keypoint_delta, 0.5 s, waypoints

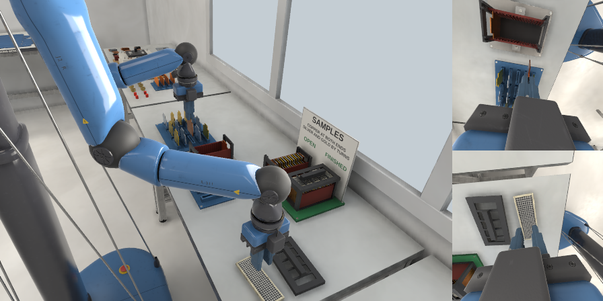R 94 596 458, 0 100 0, -86 0 -52, 20. L -125 504 1014, 0 100 1, -91 0 -42, 2. Base. Camera 1478, 1 54 84, 100 -2 0

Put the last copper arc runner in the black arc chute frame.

R500500500 L529514419504501500496501496 B500500500
